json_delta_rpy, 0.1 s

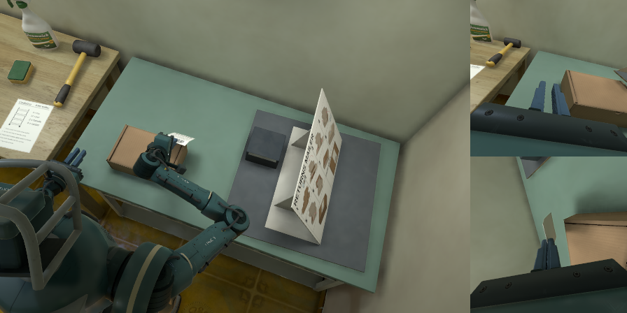R 505 -78 209, 76 -2 -65, -65 0 -76, 0. L 395 240 133, 97 0 -25, -1 -100 -2, 14. Base. Camera 18 -396 1262, 43 9 -90, 29 -95 5

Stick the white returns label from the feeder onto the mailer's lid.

{"right": {"position": {"x": -7.1, "y": 20.7, "z": -4.3}}}
